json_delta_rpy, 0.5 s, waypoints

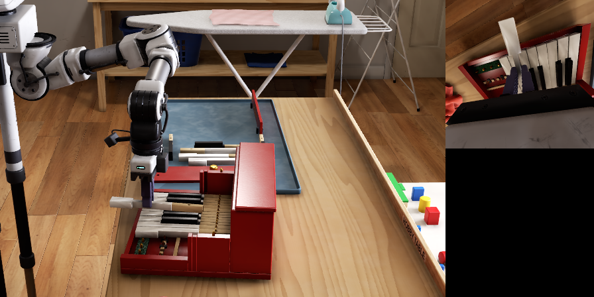R 562 -436 96, 0 0 -100, 17 98 0, 10. Base. Camera 654 -1842 843, 5 91 -40, 100 -5 1

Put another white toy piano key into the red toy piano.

{"arm": {"position": {"x": 47.2, "y": -64.3, "z": -18.1}, "rotation": {"roll": 0.0, "pitch": 0.0, "yaw": 4.2}, "grip": 0.06}, "base": {"forward": -0.1, "left": -0.1, "turn_left": 0.0}}
